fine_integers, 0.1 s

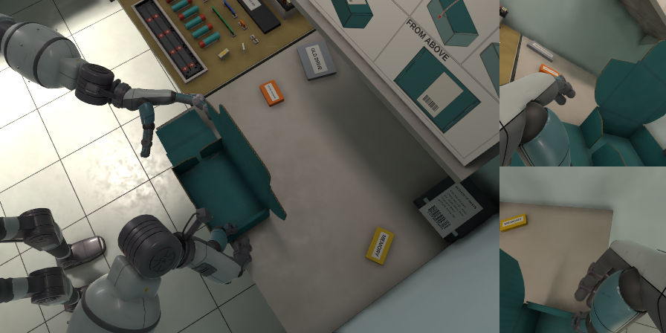R 720 -241 76, 42 47 -78, 19 -88 -42, 17, tips 21 39 153, 30 77 155, 6 77 155. L 670 50 58, 19 -91 -36, -98 -21 -1, 119, tips 21 37 138, 30 -152 138, 5 -152 139. Base. Camera 753 -398 934, 6 33 -94, 94 -34 -6
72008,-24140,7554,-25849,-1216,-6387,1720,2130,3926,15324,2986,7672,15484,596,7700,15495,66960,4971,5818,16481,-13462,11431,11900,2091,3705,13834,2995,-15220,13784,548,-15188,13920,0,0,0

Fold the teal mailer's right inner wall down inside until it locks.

72121,-24160,5711,-26094,-1220,-6203,213,1198,5146,14988,2983,7654,15542,597,7700,15523,68163,4246,4594,16560,-13455,11409,11900,2130,3642,13832,2989,-15222,13780,553,-15208,13881,-6,-13,-1
